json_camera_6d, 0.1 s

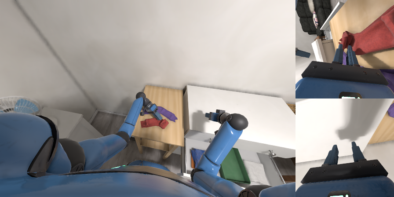R 430 117 669, 12 5 99, -98 -16 13, 44. L 92 154 771, 64 74 18, -43 15 89, 16. Base. Head 11 52. Camera 1054, 0 -62 -78
{"right": {"position": [0.430, 0.117, 0.669], "rotation": [-0.168, 0.985, -0.032, -0.978, -0.162, 0.128], "gripper": 0.044}, "left": {"position": [0.092, 0.154, 0.771], "rotation": [-0.635, 0.650, -0.418, -0.430, 0.152, 0.890], "gripper": 0.016}, "base": [0.000, 0.000, 0.000], "head": [0.200, 0.900]}

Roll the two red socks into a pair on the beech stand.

{"right": {"position": [0.431, 0.118, 0.669], "rotation": [-0.168, 0.985, -0.032, -0.978, -0.163, 0.128], "gripper": 0.044}, "left": {"position": [0.093, 0.150, 0.765], "rotation": [-0.624, 0.668, -0.405, -0.500, 0.057, 0.864], "gripper": 0.019}, "base": [0.000, 0.000, 0.000], "head": [0.201, 0.900]}
